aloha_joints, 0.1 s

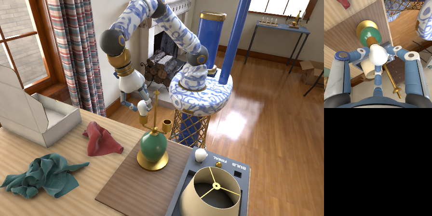R joints 51 43 55 82 -17 85 -123, 502 -80 284, -23 29 -93, -55 75 37, 46, tips 0 -30 146, 27 16 147, -27 16 146. Torso joints 553. Base. Camera 1039 202 704, -76 -29 -58, -40 91 7
[0.883, 0.759, 0.960, 1.429, -0.305, 1.482, -2.140, 0.32, 0.000, -0.030, 0.146, 0.027, 0.016, 0.147, -0.027, 0.016, 0.146, 0.553, 0.000, 0.000, 0.000]

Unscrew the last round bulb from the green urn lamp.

[0.996, 0.622, 0.916, 1.606, -0.128, 1.239, -1.800, 0.33, 0.000, -0.031, 0.146, 0.027, 0.016, 0.146, -0.027, 0.015, 0.146, 0.553, 0.000, 0.000, 0.000]
